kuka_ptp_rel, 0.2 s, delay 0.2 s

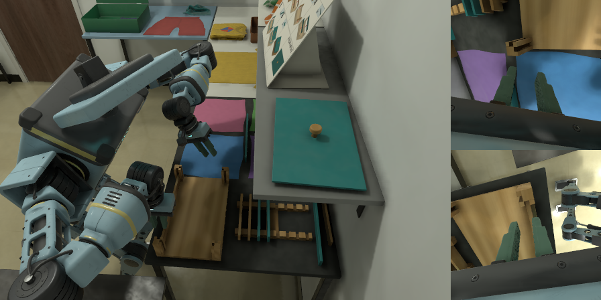R joints 145 60 -98 139 105 -90 -15, 349 -234 124, 0 -1 -100, -100 -5 0, 20. L joints 138 29 -93 131 -107 88 -3, 446 69 132, 48 -5 -88, -84 27 -48, 29. Torso joints 309. Base. Camera 631 -701 910, -12 71 -70, 99 14 -3

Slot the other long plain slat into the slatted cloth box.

R: PTP_REL {A1 0.07, A2 2.22, A3 0.31, A4 -0.32, A5 0.05, A6 -1.10, A7 -2.31}
L: PTP_REL {A1 -0.55, A2 -1.54, A3 -0.49, A4 0.23, A5 -2.45, A6 2.36, A7 7.46}
L: GRIP(29.3)
